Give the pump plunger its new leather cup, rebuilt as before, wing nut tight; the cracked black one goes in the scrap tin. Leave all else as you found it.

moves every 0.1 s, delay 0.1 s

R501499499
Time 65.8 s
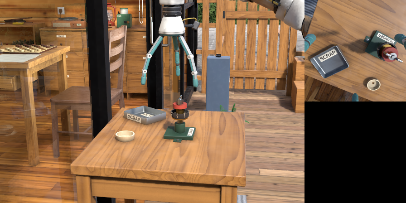C516 R515582598500600500474500403175t500404700i583548700m417548700e575507664

R501499497500487500500t500506500i495497500m505497500
R502498493500467500500t500512500i490494500m510494500
R503497488500449500500t500512500i490494500m510494500
R504496483500439500500t500511500i491495500m509495500
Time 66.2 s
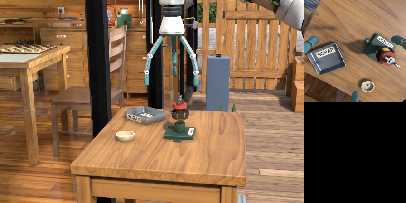C516 R515582597500600500494500400160t500414700i575543700m425543700e574508664

R506497477501435500500t500511500i490495500m510495500e489506493
R507496471500433500500t500511500i491495500m509495500e486505489
R508496467500432500500t500511500i491495500m509495500e485505488
R508496466500432500500t500511500i491494500m509494500e483507486
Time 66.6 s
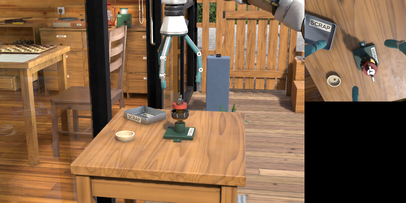C516 R517581590500600500561500421132t500428700i563536700m437537700e571510662

R508497467500432500500t500511500i491494500m509494500e484506487
R508497470500433500500t500511500i490494500m510494500
R507498474500433500500t500511500i490495500m510495500
R505499478500433500500t500511500i490495500m510495500
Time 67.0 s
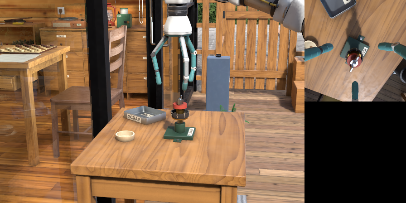C516 R519581580500600500599500483102t500443700i551529700m449529700e565511657

R504499483500432500500t500512500i490494500m510494500
R504499486499432500500t500512500i490494500m510494500
R503499490499445500500t500511500i490494500m510494500
R502499495500466500500t500505500i496497500m504497500
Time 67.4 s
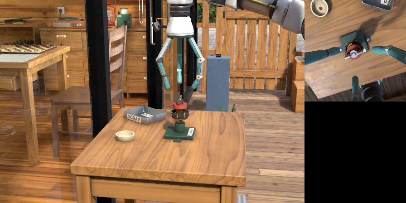C516 R520581575500600500584500554072t500459700i538522700m462522700e561514653

Rt500504500i495497500m505497500e500502501
Rt500505499i494497499m506497499
R501499498500498500500t500515497i481490496m519490496
Rt500503499i496498499m504498499
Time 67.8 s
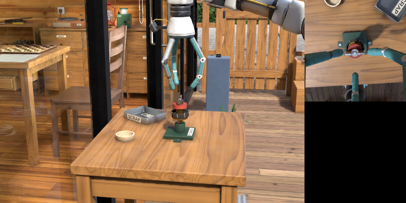C516 R520581574500600500571500571054t500467699i530517699m470517699e560516653

Rt500494501i505503501m495503501
hold
hold
R502501503500501500500m499500500
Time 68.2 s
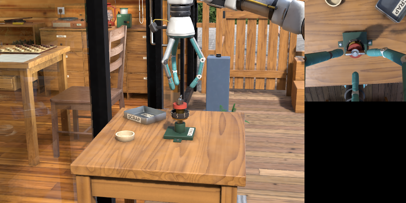C516 R520581574500600500570500571057t500465699i530518699m470518699e560516653

R505506509500503500500
R506515512
R506526512500503500500
R505530507
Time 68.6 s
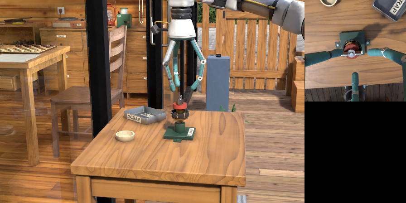C516 R521584577500600500572500569058t500465699i531518699m470518699e562517655

R503527503
R503519498500502500500
R505510495500505500500
R506504492500507501500
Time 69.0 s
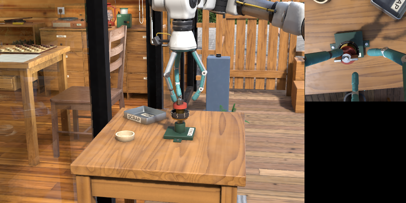C516 R523592578501600500573500568058t500465699i531518699m470518699e562521657

R508500490500509501500
R510499489500509500500e499495497
R512499489500509500500
R517499492500509500500
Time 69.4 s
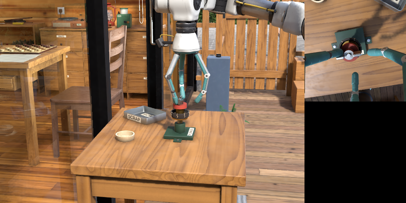C516 R525593576500600500580500561058t500464700i531518699m470518699e562521657

R523499494500509500500
R526499502500509500500t500502500
R525499511500509500500t500503500
R518498520500510500500t500504499
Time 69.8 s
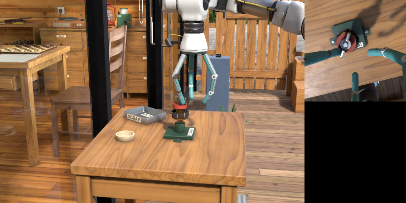C516 R531593575499600500585501552059t500462700i531518699m470518699e563520657

R507498525500510499500t500505499
R494498523500510499500t500505499
R483499518501509499500
R476499507501509500500
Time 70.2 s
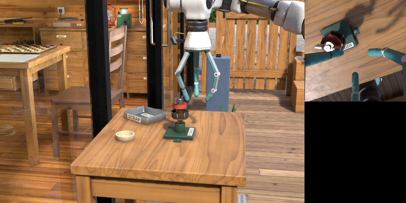C516 R533592582500600499590500543056t500467699i531518699m470518699e568520663

R473499494501509500500
R477499482500510500500t500498501
R485499474500510500500t500496501
R493499473500510501500t500494501
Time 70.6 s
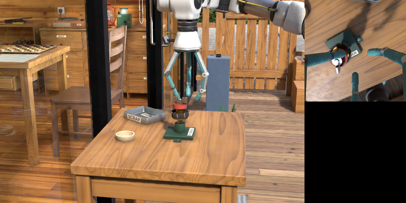C516 R525592581500600500594500533054t500470699i531518699m470518699e566520661

R500499477500509501500t500494501
R503499484500507500500t500496501
R504499491500504500500t500497501
R503499496500502500500
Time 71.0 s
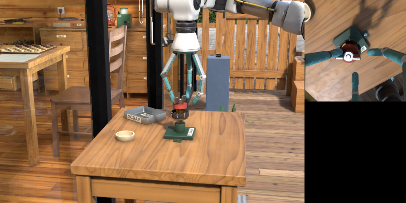C516 R524592575500600500597500524059t500463700i531518699m470518699e561519655

hold
R501499498t500501499
Rt500502499
hold
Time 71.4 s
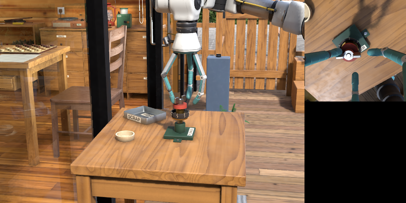C516 R525592574500600500597500523059t500462700i531518699m470518699e561519655

R502499495500502500500t500502499e500498499
R504499491500506500500t500502500e498497496
R509499486500509500500t500503500e497495494
R516499483500511500500
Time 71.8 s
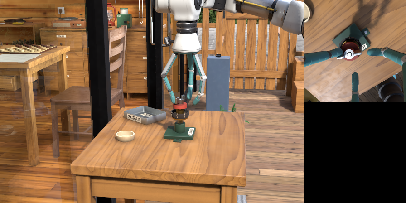C516 R525592573500600500598500520059t500463699i531518699m470518699e561519654

R524499488500512500500
R530499496500513500500
R528499509500513500500
R520498520500513500500t500504499
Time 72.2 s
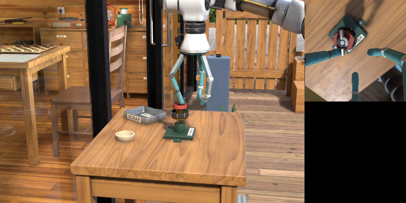C516 R532592570500600500600500506059t500463700i531518699m470518699e560517653

R505498526500513500500
R489499525500513500500
R476499515501513500500t500501500
R469499501501513499500
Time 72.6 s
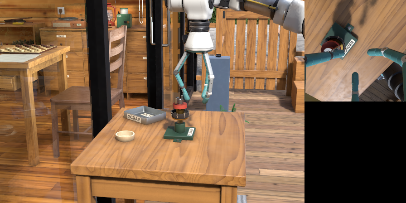C516 R533592577499600499600501492055t500469699i531518699m470518699e566517660

R470499485501512499500t500497501
R477499471500512500500t500495501
R491499464500512501500t500494501
R507499462500513501500t500495501e485492477
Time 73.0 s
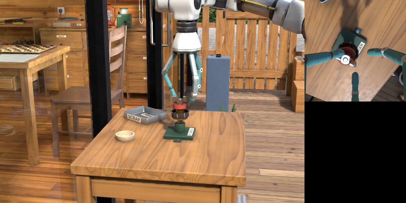C516 R524592574500600500597500478056t500466699i531518699m470517699e562517655

R522498470500513501500
R531498483500512500500
R531498500500512500500t500503499
R525499516500512500500t500505499
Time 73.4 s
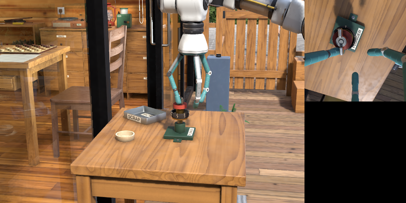C516 R530592565500600500593501464061t500460700i531518699m470518699e558514649

R511499525500513500500t500505499
R495499528500513499500t500505499
R480499521500513499500t500502500
R469499509500513499500
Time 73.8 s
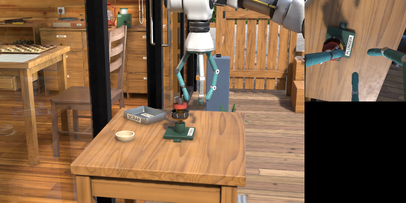C516 R534592571499600500588501453056t500467699i531518699m470518699e563514655

R467499493500513500500t500497501
R471499478500513500500t500495501
R483499467500513501500t500495501
R498499462500512501500t500496500e483493472
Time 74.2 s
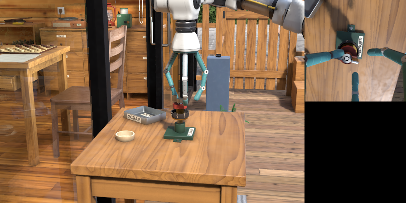C516 R523592571501600500579500439057t500466700i531518699m470517699e560515653

R513499467500512501500t500499500
R525498478500512500500
R529498494500513500500t500504499
R527498510500513500500
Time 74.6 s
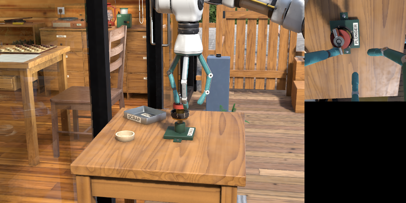C516 R526592562500600500570500429061t500460700i531518699m470518699e556512645

R516499522500513500500t500505499
R502499528500513500500t500504500
R486499525500513500500
R472499516500513500500
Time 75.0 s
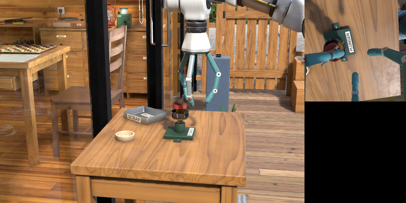C516 R531591568500600500560500420055t500469699i531518699m470517699e560511651

R468500503500513500500t500496501
R469500490500512500500t500494501
R476499482500512500500t500495501
R484499481500512500500
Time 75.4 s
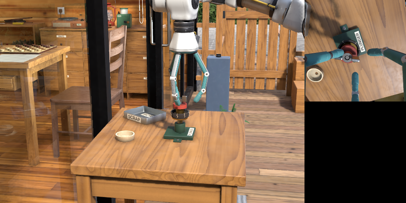C516 R521591570500600500547500412058t500465700i531518699m470517699e560512651

R491498484500512500500
R495498490500513501500
R500499504500510501500t500503499
R506499524e515498523
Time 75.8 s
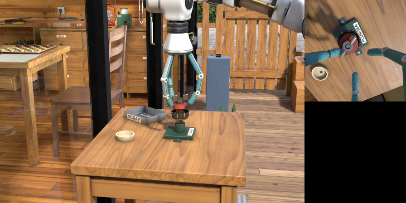C516 R518591566500600500536500407060t500461700i531518699m470517699e556512645

R509499530500503500500t500504499
R508499523t500501500
R504499511
hold
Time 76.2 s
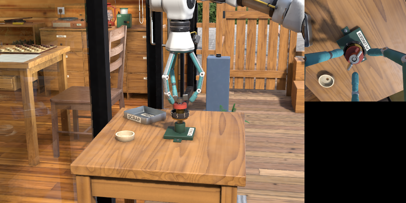C516 R520591574500600500531500405057t500465699i531518699m470517699e561511652

hold
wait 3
R501498498
hold
hold
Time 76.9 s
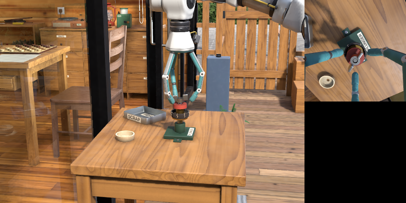C516 R520591574500600500531500405058t500465699i531518699m470517699e561511652

hold
R501499498
Rt500506500i495497500m505497500
Rt500512500i490494500m510494500
Rt500512500i490494500m510494500
Rt500512500i490494500m510494500
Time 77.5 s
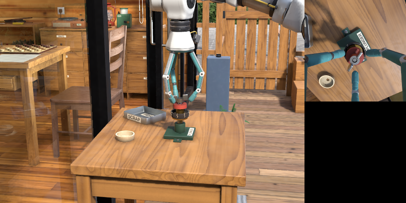C516 R520591574500600500531500405045t500471699i526515699m475515699e561511652

Rt500512500i490494500m510494500
Rt500510500i490494500m510494500
Rt500499500i496498500m504498500
Rt500503499i499499500
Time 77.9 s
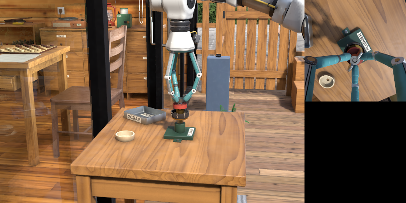C516 R520591574500600500531500405018t500484700i513508700m487507699e561511652

Rt500508498i494496498m505497498
Rt500513497i489493496m510494496
Rt500514495i486491494m514492494
hold
R501499498500495500500
R501499498500487500500
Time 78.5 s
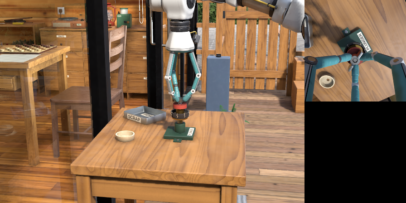C516 R520591574500600500531500405015t500485699i512508700m489506699e561511652

R501498498500473500500
R501498499500457500500
R501497499500444500500
R501497498500437500500t500512496i488489494m514494495
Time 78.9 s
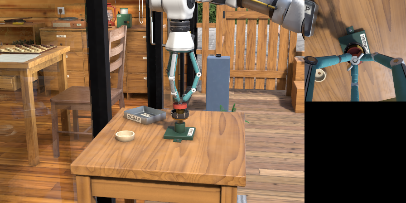C516 R520591574500600500560500420015t500486699i511509699m488505699e561513652

R501497498500434500500e499510503
R501496498500433501500
R501496498500433501500
R501496499500433500500i488487494m513495495
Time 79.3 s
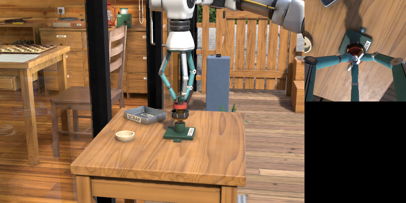C516 R520591574500600500598500479015t500486699i512509700m489506699e560516653

R500496499500446500500
R500495499500466500500
hold
Rt500508498i490491496m507495498
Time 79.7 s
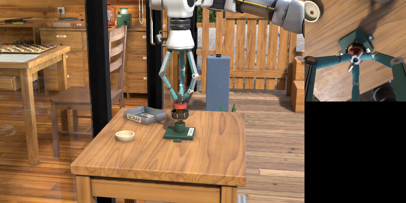C516 R520590574500600500595500531015t500486699i513508700m490507699e560519653

R500498499500498500500
Rm508495497
Rm508495497
R501499499t500509497i488489494m509494496
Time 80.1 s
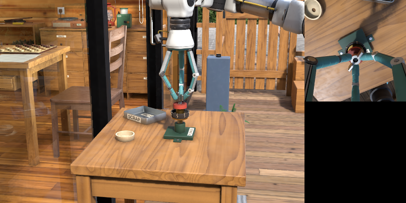C516 R520590574500600500593500536015t500486699i513508700m489507699e560519653

Rt500510497i486488494m511493496
R501494499t500511497m512492495
R501486499t500510497i488490495m510494496
R508480494t500508498i490491496m507496497
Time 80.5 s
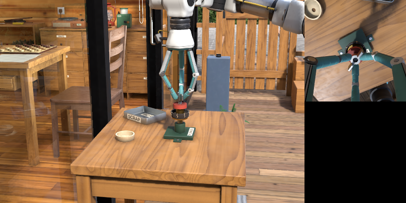C516 R520589574500600500593500536015t500486700i513508700m490506699e560519653

R521480486
R536489477i490491495e499487493
R547501470i489491495
R549518469
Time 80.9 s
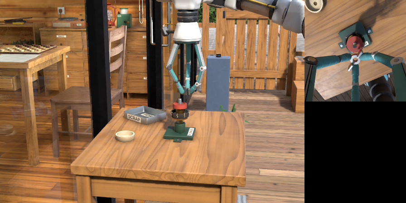C516 R527584570500600500593500536015t500485700i513507699m490506699e560515652

R544533472
R536548478
R526557484
R518559489
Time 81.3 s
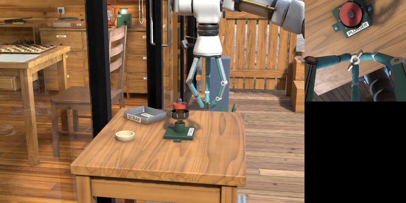C516 R540595561500600500593500536015t500485700i513507699m490506699e557516648

R511556493
R507547496
R504536497
R502524498
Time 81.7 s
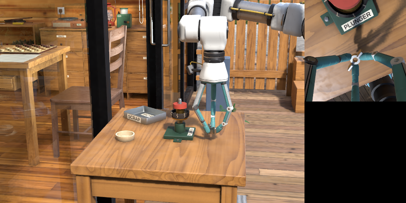C516 R543613559500600500593500536015t500485700i513507699m490506699e553526646

R501514499m506496498
R501507499e501502502
hold
hold
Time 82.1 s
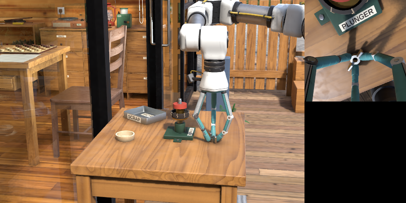C516 R544618559500600500593500536015t500485700i513507699m489506699e552530646

hold
Ri489492496m506496498
Rt500504499i495496498m503498499
R501499499t500499500i501500500m500500499
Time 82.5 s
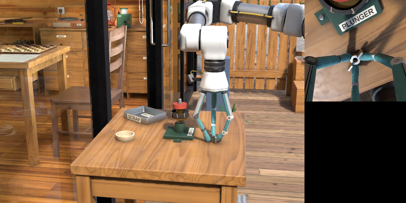C516 R544618559500600499593500536015t500485700i513508699m489506699e552529646

R501498499i501500500m499500500
R501496499t500498500i501500500m499501500
R500489499t500498500i502501500m498501500
R500480499t500497500i503501500m497502500
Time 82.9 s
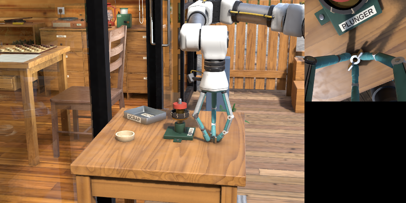C516 R544618559500600500593500536019t500483700i515509700m488507699e552529646

R500467499t500492500i508504500m492505501
R499455500t500488500i511506500m488507501
R494444503t500488499i511506500m487507500
R489438506
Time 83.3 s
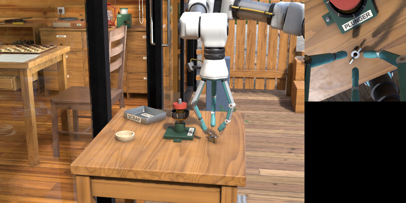C516 R543607559500600499593500536042t500472700i524514700m477513700e553525646

R479439512t500497500
R469445518
R459459525e514485513
R452474529
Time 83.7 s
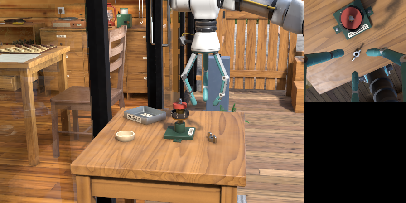C516 R536589564500600499593500536053t500467700i529516700m471517699e557516649

R455491528
R462505523
R475519515
R487527507
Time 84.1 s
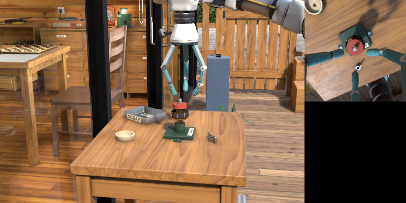C516 R522586573501600499593500536054t500467700i529516700m471517699e560516653

R496528502
R500524500
R501515499
hold
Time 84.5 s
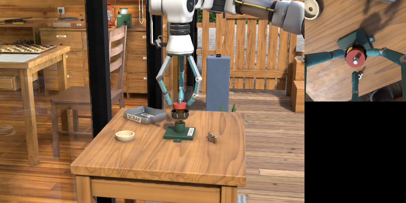C516 R520595574500600500593500536054t500467700i529516700m471517699e560520654

hold
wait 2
Rt500503500i497499500m502499500
Rt500506500i495498500m504498500
Ri495497500
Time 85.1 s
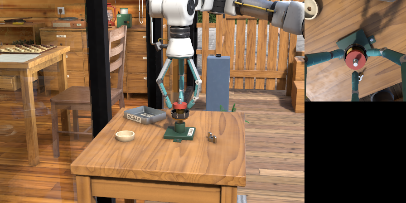C516 R520596574500600500593500536052t500468700i529516700m472516699e559521654

Rt500506500i495497500m504498500
Rt500506500i495497500m504498500
Rt500506500i495497500m504498500
Rt500500499i500500499m504498500
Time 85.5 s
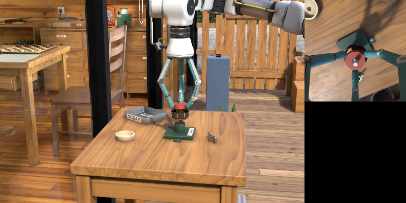C516 R520596574500600500593500536039t500475700i523513700m477514699e559521654

Rt500500499i500500499m499500500
Rt500506499i493496498m504497499
Rt500511498i487492497m509494497
R501498498t500509498i490494497m509495497
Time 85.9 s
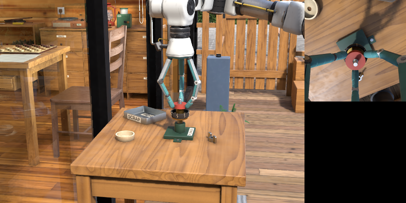C516 R520596574500600500593500536037t500476699i523513699m478513699e559521654

R501491498t500509497i489493497m510494497
R501482498
R501472498t500510498i488493497
R502467496t500509498i489494497
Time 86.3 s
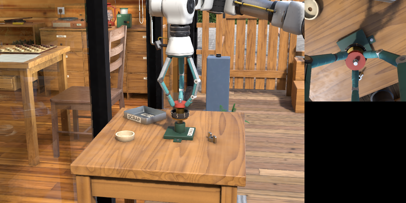C516 R520594574500600500593500536035t500477699i522512699m479512699e560520654

R505467484
R509472470i488493497
R513487454
R516504445e478495463
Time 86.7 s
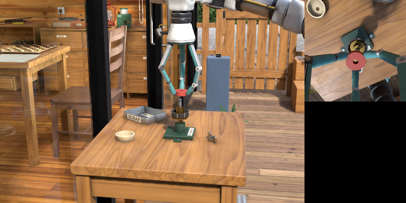C516 R521584570500600499593500536035t500477699i521513700m479513699e559516651

R516525446e477504463
R514542453
R511555465
R509562475
